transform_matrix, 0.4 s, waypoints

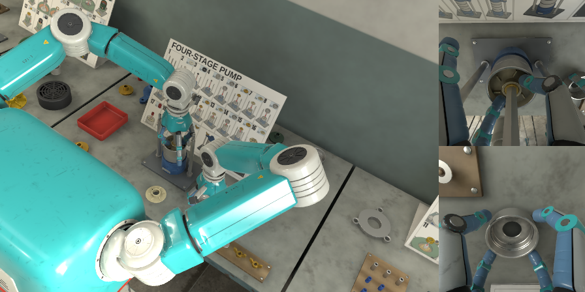R 384 -207 32, 0 0 -100, 70 72 0, 72, tips 0 -42 123, 43 0 123, 0 43 123, -41 0 123. L 440 -39 121, 0 0 -100, 71 -70 0, 29, tips 0 22 123, 83 0 118, 0 -21 123, -83 0 118. Base. Camera -220 -506 1004, 61 30 -74, 56 -82 13
right matrix: -0.717 0.697 -0.002 0.384 0.697 0.717 0.005 -0.207 0.005 0.002 -1.000 0.032; gripper: 0.072; thumb: 0.000 -0.042 0.123; index: 0.043 0.000 0.123; middle: 0.000 0.043 0.123; ring: -0.041 0.000 0.123
left matrix: 0.702 0.712 0.003 0.440 0.712 -0.702 0.002 -0.039 0.004 0.001 -1.000 0.121; gripper: 0.029; thumb: 0.000 0.022 0.123; index: 0.083 0.000 0.118; middle: 0.000 -0.021 0.123; ring: -0.083 0.000 0.118
base: 0.000 0.000 0.000

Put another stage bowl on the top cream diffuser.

right matrix: -0.717 0.697 -0.003 0.384 0.697 0.717 0.005 -0.208 0.006 0.001 -1.000 0.029; gripper: 0.050; thumb: 0.000 -0.037 0.123; index: 0.037 0.000 0.123; middle: 0.000 0.037 0.123; ring: -0.037 0.000 0.123
left matrix: 0.702 0.713 0.003 0.439 0.713 -0.702 0.002 -0.038 0.003 0.000 -1.000 0.132; gripper: 0.034; thumb: 0.000 0.023 0.124; index: 0.094 0.000 0.111; middle: 0.000 -0.023 0.123; ring: -0.095 0.000 0.110
